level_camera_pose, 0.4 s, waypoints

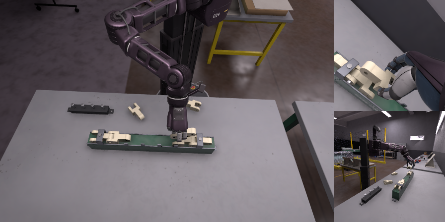R 63 578 267, 2 100 2, 2 2 -100, 36, tips 13 13 105, 20 62 105, 5 62 105, -8 35 47, -19 35 43. Base. Camera 739, 2 86 52, 100 -3 0
R516645317502600502502502400036t500500500i500500500m500500500r500500500l500500500 B500500500

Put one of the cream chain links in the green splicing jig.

R503653317501600500497500400022t502525494i499487497m500488496l500499501
